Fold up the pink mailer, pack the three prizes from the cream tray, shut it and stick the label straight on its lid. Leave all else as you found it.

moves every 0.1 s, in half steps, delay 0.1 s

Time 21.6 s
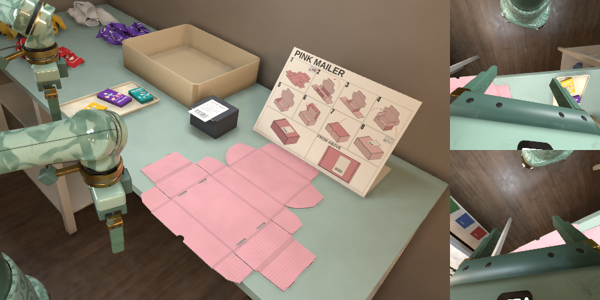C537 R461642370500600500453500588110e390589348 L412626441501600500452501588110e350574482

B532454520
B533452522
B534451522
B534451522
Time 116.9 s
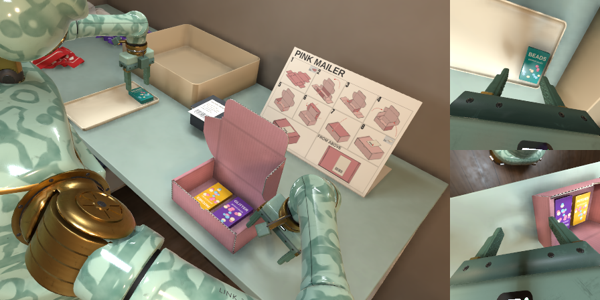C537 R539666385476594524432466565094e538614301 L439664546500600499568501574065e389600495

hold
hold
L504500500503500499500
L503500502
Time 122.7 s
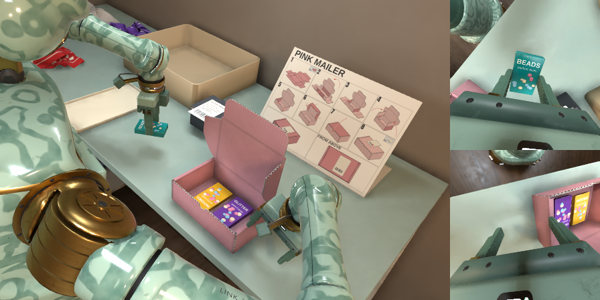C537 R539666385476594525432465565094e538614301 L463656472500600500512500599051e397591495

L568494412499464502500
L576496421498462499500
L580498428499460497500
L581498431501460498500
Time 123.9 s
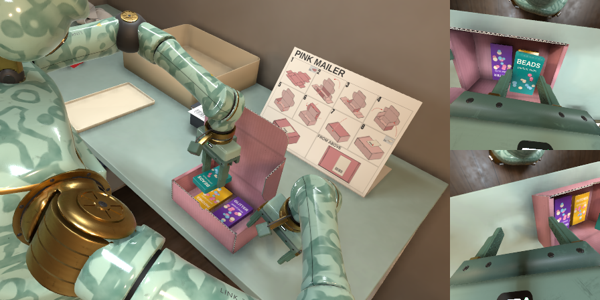C537 R539666385475594525432465565094e538614301 L510657423499600500434499575051e453585463

L515572497
L506554501
L503532504
L501520503
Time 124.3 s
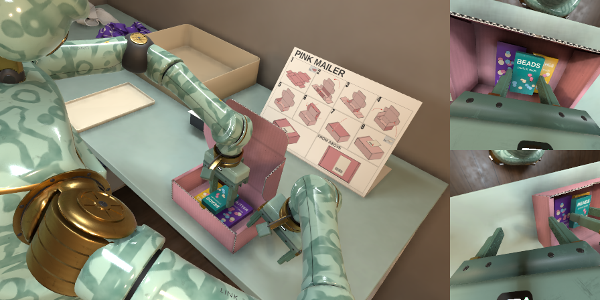C537 R539666385475594525432465565094e538614301 L515670421499600499429500571051e457594458

L499512502
L500510500
L500512500
hold
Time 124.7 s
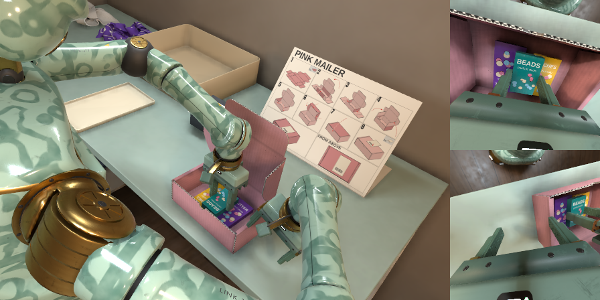C537 R539666385476594525432465565094e538614301 L515672421500600499429501571051e457596458

hold
L500500500500500500500
hold
hold
L500500500
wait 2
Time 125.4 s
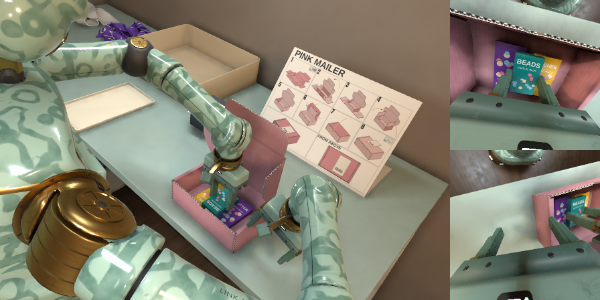C537 R539666385475594525432465565094e538614301 L515672421500600499429501571051e457596458

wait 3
R500514500 L500500500500500500512
R500526500 L498494499
R501528498 L498470499502500501500
L497442501
L492420507500500500500
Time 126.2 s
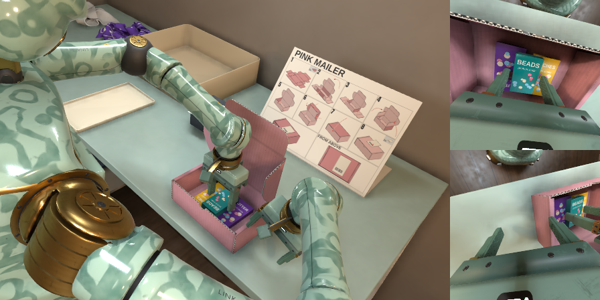C537 R539667386474593527433463564095e538615301 L515670420500600499429500571063e457594458

L481412517497500496496
L464436539492500493500
L448464565490500490485
L438482577486500488500
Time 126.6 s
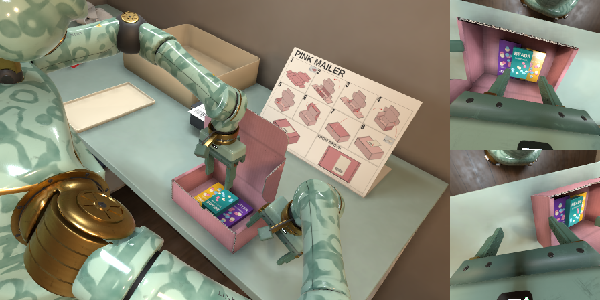C537 R539667386473592528433461563095e538615300 L510654424503600498430504571059e451584466

L436486581485500489486
L437488579485500489500
L437486579486500488486
L435488578486500488500
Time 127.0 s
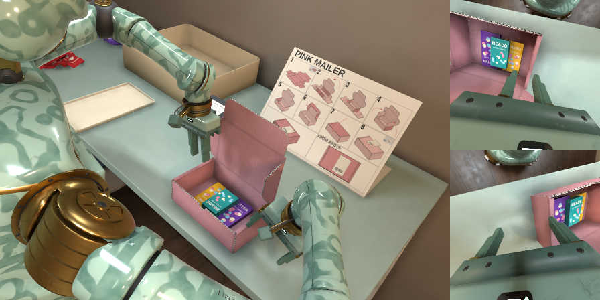C537 R539667386473592528433461563095e538615300 L497650440512599488431517570033e430584484

L443488580485500489489
L479488582484500491500
L518488586484500491495
L551490581485498494500
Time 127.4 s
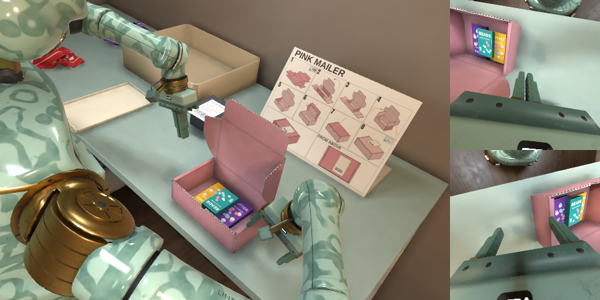C537 R539667386473592528433461563094e538615300 L487647456521595478433531568005e408588493

L568492571487498495500
L578492533489500496500
L576494492490500497500
L540498458
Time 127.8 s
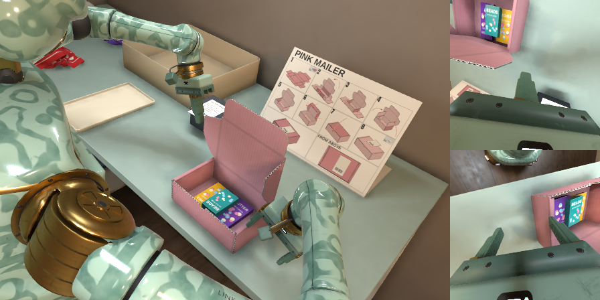C537 R539667386473592528433461563095e538615300 L499645470525591468434540564000e414591492

L498500442
L465500439506498494500
L456498440509500489500
L464500445511500488500
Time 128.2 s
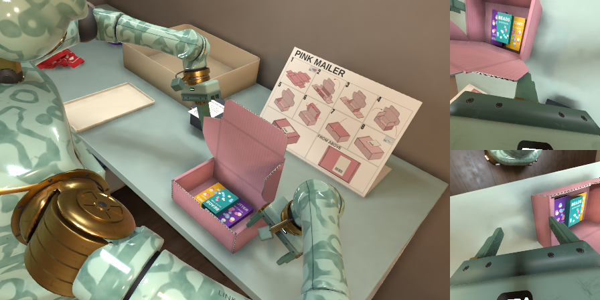C537 R539667386473592528433461563095e538615300 L501644459527591468435542563000e416591491

L479500447514500487500
L501500445517500482500
L518500448521502480500
L531500453527500481500
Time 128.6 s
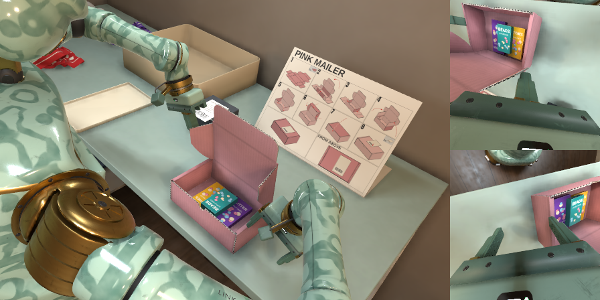C537 R539667386473592527433461563095e538615300 L496644449537590478439541567000e411590493

L543498460529498484500
L552500469532496488500e576474467
L556500479533494491500
L555500488533494494500
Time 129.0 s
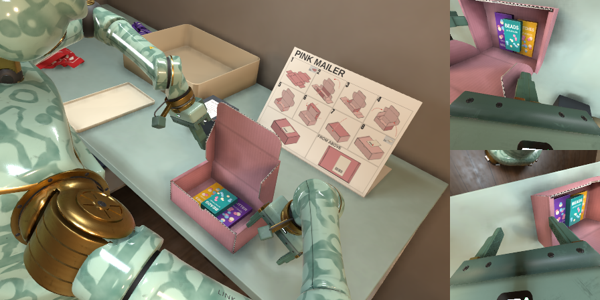C537 R539667386473592527433461563095e538615301 L503644441548588498442533575000e423586488

L555500496531492494500
L554500505530490492500
L549500511527490492500
L532500509519494495500
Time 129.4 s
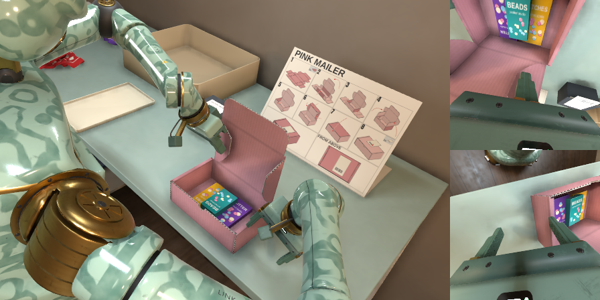C537 R539667386473592527433461563095e538615301 L514644439551584520439519577000e437582479

L513500505
hold
hold
R502524497 L471500486496508511500
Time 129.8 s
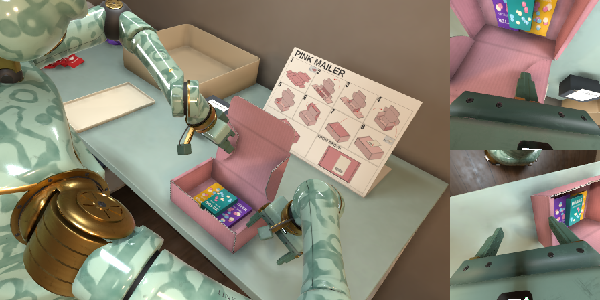C537 R539667386473592527433461563095e538615301 L517644440552580528437514577000e441582476

R502526497 L442496469494514522500
L439486466497520526500
L458478469502526524510
L481472478508530523507
